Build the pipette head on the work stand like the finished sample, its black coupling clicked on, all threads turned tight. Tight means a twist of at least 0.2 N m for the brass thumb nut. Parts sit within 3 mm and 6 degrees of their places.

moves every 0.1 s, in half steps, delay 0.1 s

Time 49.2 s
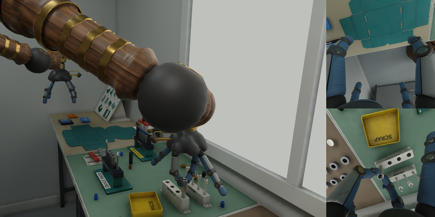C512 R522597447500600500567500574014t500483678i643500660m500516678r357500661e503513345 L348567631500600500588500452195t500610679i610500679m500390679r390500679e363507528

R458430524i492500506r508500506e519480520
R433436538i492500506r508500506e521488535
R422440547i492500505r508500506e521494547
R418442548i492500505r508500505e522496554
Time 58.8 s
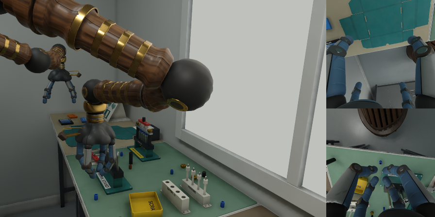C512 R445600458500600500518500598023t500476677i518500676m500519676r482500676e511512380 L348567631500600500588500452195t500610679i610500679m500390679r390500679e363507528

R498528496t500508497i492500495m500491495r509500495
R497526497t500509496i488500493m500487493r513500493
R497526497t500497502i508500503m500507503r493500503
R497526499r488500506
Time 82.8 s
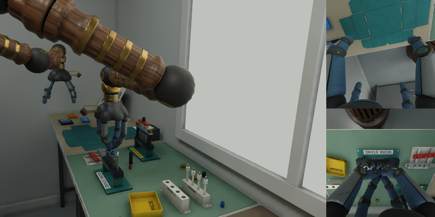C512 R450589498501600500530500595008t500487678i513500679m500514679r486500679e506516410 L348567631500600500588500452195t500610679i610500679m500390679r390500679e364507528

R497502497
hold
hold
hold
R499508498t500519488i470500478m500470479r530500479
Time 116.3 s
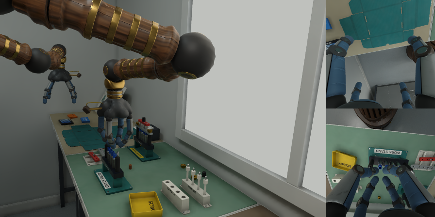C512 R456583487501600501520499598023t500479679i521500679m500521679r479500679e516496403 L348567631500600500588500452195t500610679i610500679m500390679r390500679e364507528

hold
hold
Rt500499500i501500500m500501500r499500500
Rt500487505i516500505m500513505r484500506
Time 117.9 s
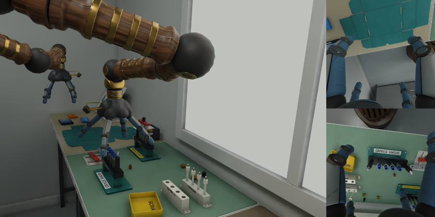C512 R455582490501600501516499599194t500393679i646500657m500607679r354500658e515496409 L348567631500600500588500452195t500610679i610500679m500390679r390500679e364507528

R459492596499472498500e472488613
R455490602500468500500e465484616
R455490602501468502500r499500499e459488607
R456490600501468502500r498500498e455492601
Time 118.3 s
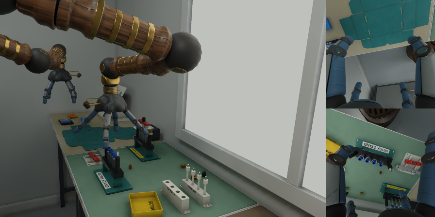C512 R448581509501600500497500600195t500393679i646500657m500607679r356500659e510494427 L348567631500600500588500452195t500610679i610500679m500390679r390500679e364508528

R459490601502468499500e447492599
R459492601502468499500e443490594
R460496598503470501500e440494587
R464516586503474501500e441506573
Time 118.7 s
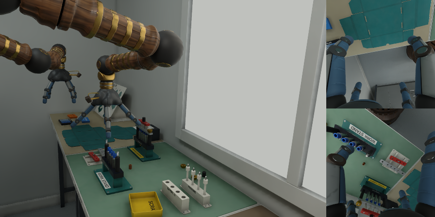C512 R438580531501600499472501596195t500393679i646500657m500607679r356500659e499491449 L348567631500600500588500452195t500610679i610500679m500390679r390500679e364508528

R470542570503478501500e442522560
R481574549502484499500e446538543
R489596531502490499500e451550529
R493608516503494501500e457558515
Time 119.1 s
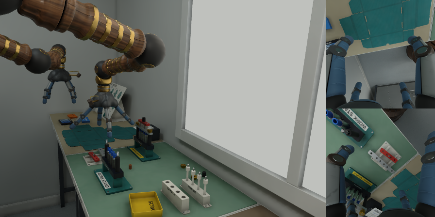C512 R431592549500600499455501589195t500393679i646500657m500607679r356500659e484497464 L347567631500600500588500452195t500610679i610500679m500390679r390500679e364508528

R498608505e462558507
R502590499504500498500
R503566497504500498500
R502536495
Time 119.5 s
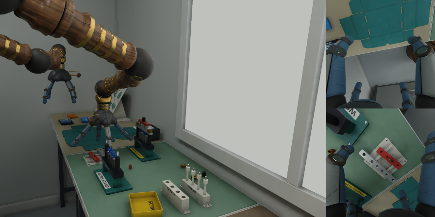C512 R430613551500600499453501588195t500393679i646500657m500607679r356500659e477507465 L348567631500600500588500452195t500610679i610500679m500390679r390500679e364508528

R500512496
hold
hold
hold
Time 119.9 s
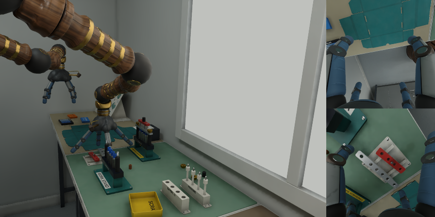C512 R430616551500600500453500588195t500393679i646500657m500607679r356500659e477509464 L347567631500600500588500452195t500610679i610500679m500390679r390500679e364508528

hold
R502498495
hold
hold
hold
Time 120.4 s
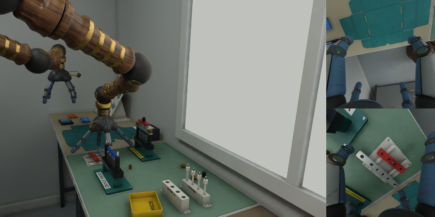C512 R431616551500600500453500588195t500393679i646500657m500607679r356500659e477509464 L348567631500600500588500452195t500610679i610500679m500390679r390500679e364508528

R501508497
R501520497
R501522497
R501518497
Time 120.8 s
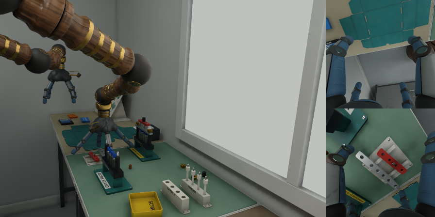C512 R431618550500600500453500588195t500393679i646500657m500607679r356500659e476510464 L347567631500600500588500452195t500610679i610500679m500390679r390500679e364508528

R501512497
hold
hold
R498498496
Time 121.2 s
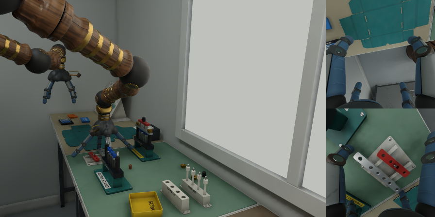C512 R431621551500600500453500588195t500393679i646500657m500607679r356500659e475512464 L348567631500600500588500452195t500610679i610500679m500390679r390500679e364508528

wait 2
Rt500503500m500498500r498500498
Rt500505500m500496500
Rt500505500
Rt500504500m500497499
Rm500497499
Rt500502500m500496500
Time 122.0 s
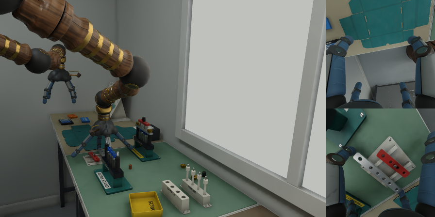C512 R431621550500600500453500588183t500399679i646500657m500602679r357500660e475512463 L348567631500600500588500452195t500610679i610500679m500390679r390500679e364508528

Rt500502500m500495500
Rt500499500m500499500
Rt500503501i499500501m500493502r498500498
Rt500508502i495500504m500487503r502500501
R501494497t500512502i491500508m500483503r506500505
R501474497r508500506e503484507
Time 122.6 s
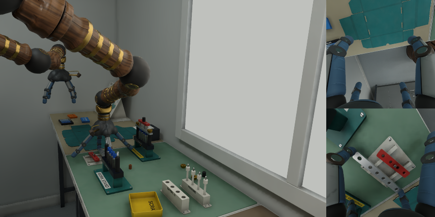C512 R431621550500600500453500588180t500399679i645500659m500599679r359500662e475512464 L347567631500600500588500452195t500610679i610500679m500390679r390500679e364508528

R500448496t500512502i492500506m500483502r506500505e513472505
R501420493i492500506r505500503e524462501
R504402488i492500506r502500501e530454499
R506394483i492500505r502500501e534452493
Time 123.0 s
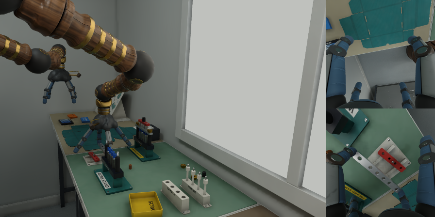C512 R432608550500600501453500588179t500400679i633500668m500598679r370500670e482503463 L347567631500600500588500452195t500610679i610500679m500390679r390500679e364508528

R508394473i495500503r506500503e536452488
R514400460e540456477
R518408448i496500502r506500503e545458467
R523428430i495500503r506500503e550464454
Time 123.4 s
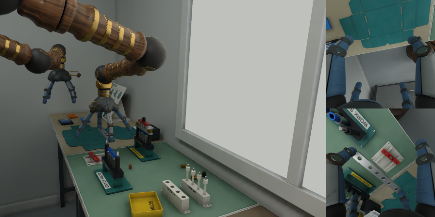C512 R434586543500600501453499588179t500400679i627500672m500598679r376500673e493492456 L348567631500600500588500452195t500610679i610500679m500390679r390500679e364508528

R528448415r506500503e552476442
R533470405t500512502i496500502r506500503e550490432
R535490400e547498425
R537504399e545500419
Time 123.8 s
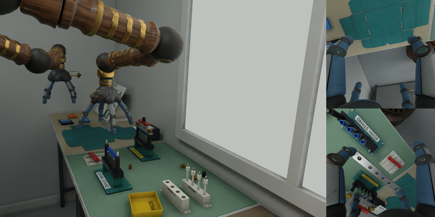C512 R440577528500600501453499588179t500400679i622500675m500598679r381500676e502488445 L348567631500600500588500452195t500610679i610500679m500390679r390500679e364508528

R535512400i498500501r502500501e540506417
R532518398e534510415
R531520405e530506419
R523522428
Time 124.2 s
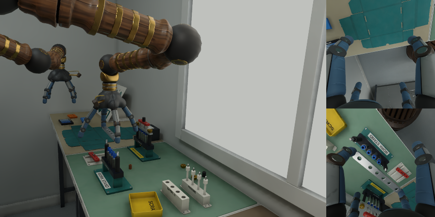C512 R448579506500600501453499588179t500400679i620500676m500598679r384500677e512489425 L348567631500600500588500452195t500610679i610500679m500390679r390500679e364508528

R514524455
R505516481
R500504496
hold
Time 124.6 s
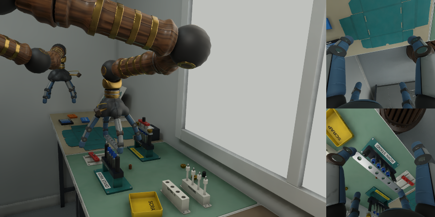C512 R452584495500600501453499588179t500400679i619500676m500598679r384500677e515491415 L348567631500600500588500452195t500610679i610500679m500390679r390500679e364508528

hold
R497498497
hold
hold
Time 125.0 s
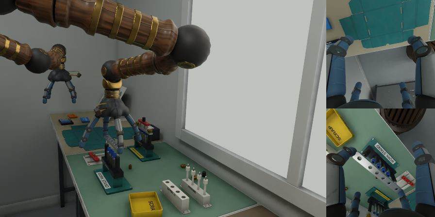C512 R452584495500600500453500588179t500400679i619500676m500598679r384500677e515491415 L348567631500600500588500452195t500610679i610500679m500390679r390500679e364508528

hold
hold
R496498502
hold
hold
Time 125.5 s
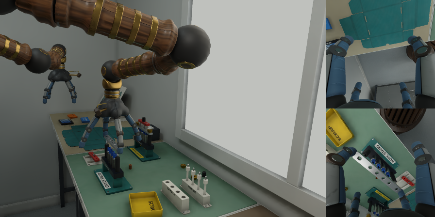C512 R452584495500600500453500588179t500400679i619500676m500598679r384500677e515491415 L348567631500600500588500452195t500610679i610500679m500390679r390500679e364508528

hold
R495506498
R496514500
R497514499
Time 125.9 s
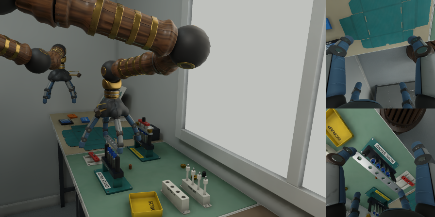C512 R451585495500600500453500588179t500400679i619500676m500598679r384500677e515492416 L348567631500600500588500452195t500610679i610500679m500390679r390500679e364508528

R497510499
R497506499
R497502499
hold
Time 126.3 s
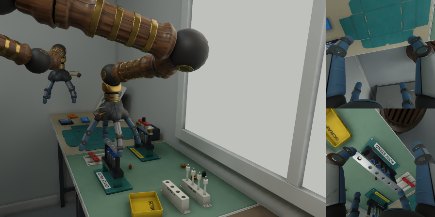C512 R451588495500600500453500588179t500400679i619500676m500598679r384500677e514493416 L348567631500600500588500452195t500610679i610500679m500390679r390500679e364508528

hold
R497506499
R497516499
R498520496
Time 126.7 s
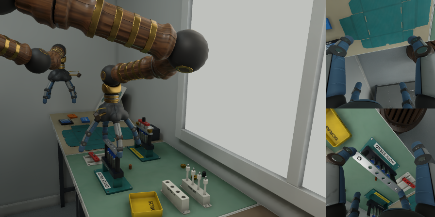C512 R451590495500600500453500588179t500400679i619500676m500598679r384500677e514494416 L348567631500600500588500452195t500610679i610500679m500390679r390500679e364508528

R498518496
hold
R497502499
hold
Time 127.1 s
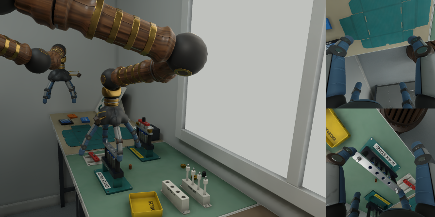C512 R451592495500600500453500588179t500400679i619500676m500598679r384500677e514495415 L348567631500600500588500452195t500610679i610500679m500390679r390500679e364508528

hold
R499500498t500509501i499500500m500488502
R499498498t500503501m500496501
Rt500499500i501500500m500501500
R497498499t500498500i501500500m500501500
Rt500498500m500502500
R497494499m500502500
R499480498e502486506
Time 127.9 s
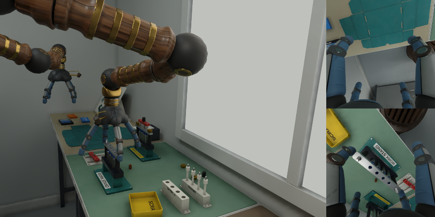C512 R451592495500600500453500588183t500398679i620500676m500600679r384500677e514495416 L348567631500600500588500452195t500610679i610500679m500390679r390500679e364508528

R502464499500498500500t500499500i511500494m500504500r488500493e505476507
R516466507500494500500i515500491r483500491e506474504
R531476513500490500500t500499500i514500491r477500485
R539486516500488500500t500499500i510500493r483500488
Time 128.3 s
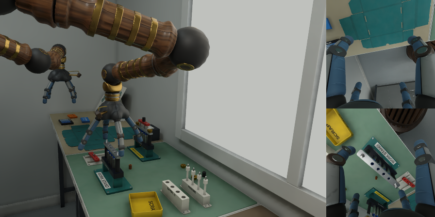C512 R453586496500600500451500587189t500396679i628500672m500605679r375500672e515491416 L348567631500600500588500452195t500610679i610500679m500390679r390500679e364508528

R539492516500490500500i510500492r487500490
R523496510500494500500i510500492r492500494
Ri508500493
Rr499500499
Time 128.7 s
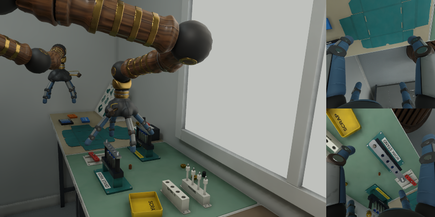C512 R461584499500600500445500584191t500395679i641500662m500605679r355500659e516488415 L348567631500600500588500452195t500610679i610500679m500390679r390500679e364508528

Ri502500498
hold
R497498499t500499500i499500501r503500503
Rt500497500i487500509m500502500r514500509
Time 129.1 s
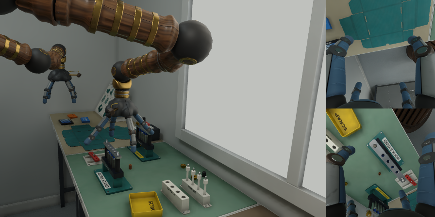C512 R461584499500600500445500584191t500395679i643500660m500605679r357500660e516488415 L348567631500600500588500452195t500610679i610500679m500390679r390500679e364508528

Rt500496500i475500515m500504500r526500515
Rt500496500i471500515r529500515
Ri479500510r520500510
hold
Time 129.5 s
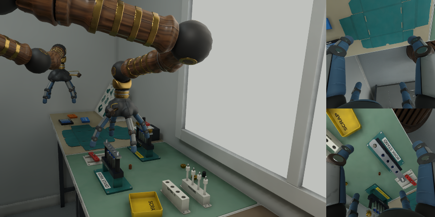C512 R461584499500600500445500584196t500391679i617500676m500609678r383500676e516488415 L348567631500600500588500452195t500610679i610500679m500390679r390500679e364508528

hold
hold
R503494501500498500500t500503500i497500500m500496500r504500500
R508488503t500509500i491500500m500491500r509500500
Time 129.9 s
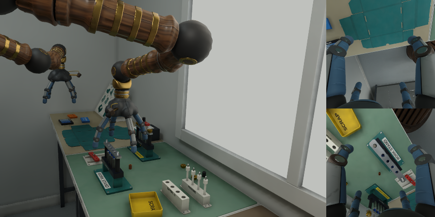C512 R461584500500600500445500583196t500391679i609500679m500608679r391500679e516488415 L348567631500600500588500452195t500610679i610500679m500390679r390500679e364508528

R510486504500498500500t500511500i488500500m500487500r511500500
R510488504500496500500t500510500i489500500m500488500r511500500
R515490505500494500500t500508500i489500500m500488500r511500500
R520492507500494500500t500506500i489500500m500488500r511500500
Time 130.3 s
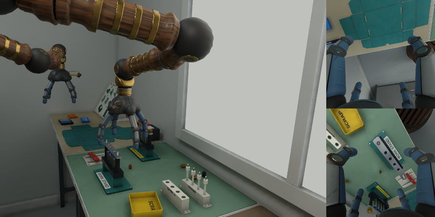C512 R463582501500600500442500582173t500403679i597500679m500595679r403500679e516486414 L348567631500600500588500452195t500610679i610500679m500390679r390500679e364508528

R526496511500492500500t500505500i489500500m500488500r511500500
R529500514500490500500t500506500i489500500m500488500r511500500
R532502515500490500500t500507500i489500500m500488500r511500500
R534500514502490499500t500508499i489500499m500488500r511500499e499490509
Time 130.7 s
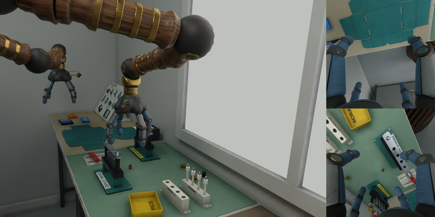C512 R470582504499600500437500578151t500410679i583500679m500580679r417500679e517485414 L348567631500600500588500452195t500610679i610500679m500390679r390500679e364508528

R534502514501490497500t500509500i489500500m500488500r511500500
R534504514499490498500t500509500i488500500m500488500r512500500
R534506514500490500500t500509500i488500500m500488500r512500500
R535506516502490499500t500509500i488500500m500488500r512500500
